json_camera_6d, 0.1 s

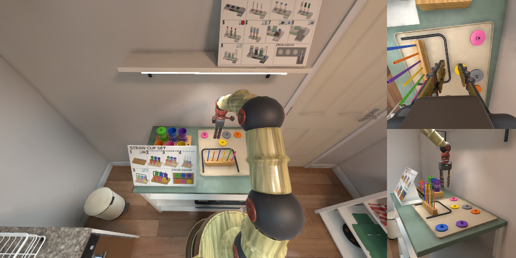R 170 37 958, 0 67 74, 5 -74 67, 37. Base. Camera 916, 0 -67 -75
{"arm": {"position": [0.170, 0.037, 0.958], "rotation": [-0.999, -0.036, 0.030, 0.047, -0.743, 0.668], "gripper": 0.037}, "base": [0.000, 0.000, 0.000]}

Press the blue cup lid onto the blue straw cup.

{"arm": {"position": [0.225, 0.060, 0.955], "rotation": [-0.999, -0.032, 0.036, 0.048, -0.742, 0.669], "gripper": 0.037}, "base": [0.000, 0.000, 0.000]}
